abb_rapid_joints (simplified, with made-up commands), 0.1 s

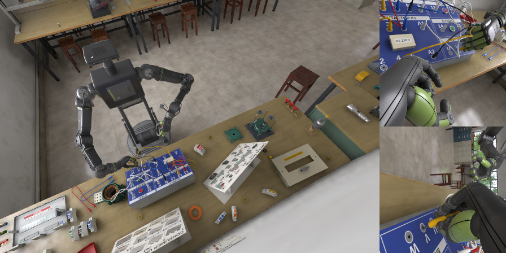R joints 48 29 -36 67 103 -87 -128, 539 -121 880, 40 54 -74, -72 69 12, 0, tips 11 43 123, 23 58 128, 4 50 124, -13 47 122, -28 49 109. L joints 25 61 -38 123 82 -40 42, 389 105 931, -23 -74 -63, -96 27 4, 12, tips 17 -28 106, 17 -66 108, 6 -43 74, -10 -40 66, -21 -39 59. Torso joints 410. Base. Camera 1064 92 2018, -47 19 -86, 44 89 -4
T_ROB_R: MoveAbsJ [48.3,29.1,-36.4,67.3,102.8,-86.8,-128.2], v10, fine, tool0;
T_ROB_R: g_MoveTo 0.0;
T_ROB_R: Set_thumb [11.0,42.6,123.0];
T_ROB_R: Set_index [22.6,58.1,127.6];
T_ROB_R: Set_middle [3.5,49.8,124.2];
T_ROB_R: Set_ring [-12.8,47.3,121.7];
T_ROB_R: Set_little [-27.9,48.7,109.0];
T_ROB_L: MoveAbsJ [24.8,60.7,-38.3,123.3,82.4,-40.5,42.1], v10, fine, tool0;
T_ROB_L: g_MoveTo 11.8;
T_ROB_L: Set_thumb [17.1,-27.8,106.5];
T_ROB_L: Set_index [17.3,-66.1,107.7];
T_ROB_L: Set_middle [6.4,-43.1,73.7];
T_ROB_L: Set_ring [-9.6,-39.9,66.0];
T_ROB_L: Set_little [-21.4,-39.3,59.3];
Set_torso [409.8];
Set_base [0.0,0.0,0.0];

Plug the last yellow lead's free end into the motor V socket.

T_ROB_R: MoveAbsJ [48.2,29.4,-36.2,68.3,102.8,-86.7,-127.4], v40, fine, tool0;
T_ROB_R: Set_thumb [17.0,60.3,115.7];
T_ROB_R: Set_index [19.9,39.5,120.5];
T_ROB_R: Set_middle [4.1,46.3,122.5];
T_ROB_R: Set_ring [-12.8,48.0,121.7];
T_ROB_R: Set_little [-27.8,49.2,109.0];
T_ROB_L: MoveAbsJ [24.8,60.7,-38.3,123.3,82.4,-40.4,42.2], v10, fine, tool0;
T_ROB_L: g_MoveTo 12.3;
T_ROB_L: Set_thumb [17.2,-27.5,106.3];
T_ROB_L: Set_index [17.3,-65.9,107.6];
T_ROB_L: Set_middle [6.3,-43.2,73.9];
T_ROB_L: Set_ring [-9.6,-39.9,66.1];
T_ROB_L: Set_little [-21.3,-39.1,59.3];
Set_base [0.1,-0.2,0.0];
